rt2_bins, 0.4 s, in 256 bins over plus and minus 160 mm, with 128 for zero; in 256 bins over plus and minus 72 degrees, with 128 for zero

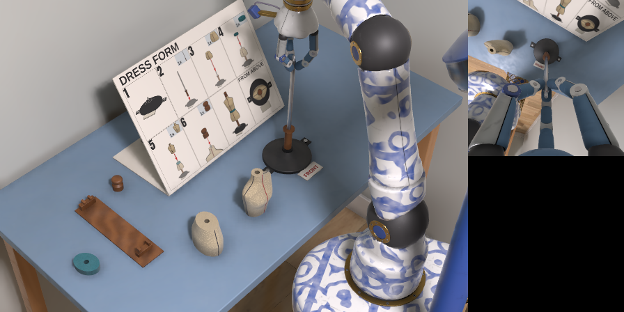R 362 -304 282, 0 0 -100, -42 -91 0, 4, tips 0 -10 146, 9 5 146, -8 6 146. Base. Camera 7 972 1288, 26 -67 -70, -93 -36 0

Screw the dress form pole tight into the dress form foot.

0 128 128 128 128 128 44 255 128 128 128 128 128 128 127 127 128 128 128 128
